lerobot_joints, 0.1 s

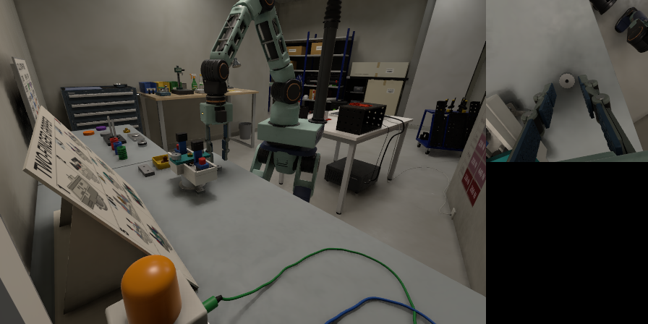R joints 37 22 25 118 -14 42 -59, 429 -110 58, 0 0 -100, -82 57 0, 40. Torso joints 328. Base. Camera 1062 319 349, -82 -42 -38, -46 89 1
{"j1.pos": 36.6, "j2.pos": 22.2, "j3.pos": 24.7, "j4.pos": 118.3, "j5.pos": -13.5, "j6.pos": 42.2, "j7.pos": -58.6, "grip.pos": 29, "t1.pos": 328.5, "forward.pos": 0.0, "left.pos": 0.0, "turn_left.pos": 0.0}

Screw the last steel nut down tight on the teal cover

{"j1.pos": 36.2, "j2.pos": 22.9, "j3.pos": 24.3, "j4.pos": 118.5, "j5.pos": -14.0, "j6.pos": 41.3, "j7.pos": -58.2, "grip.pos": 31, "t1.pos": 328.4, "forward.pos": -0.1, "left.pos": -0.2, "turn_left.pos": 0.0}
